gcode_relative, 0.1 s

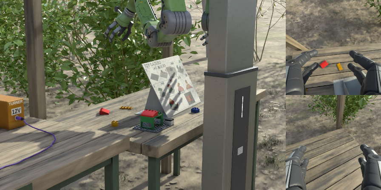R 356 -618 339, 77 -26 -58, -31 -95 1, 126, tips 18 -74 147, 18 74 147, -18 74 147, -18 -74 147. L 541 34 389, 61 0 -79, 0 -100 0, 76, tips 18 46 147, 18 -46 146, -18 -46 147, -18 46 147. Base. Camera -1058 1724 585, 63 -75 -21, -77 -64 0

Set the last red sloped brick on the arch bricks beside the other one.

T2 G91 G1 X0.0 Y0.0 Z0.0 A0.0 B0.0 C0.0 S76.5
M100 (base) 15.2 2.4 0.0
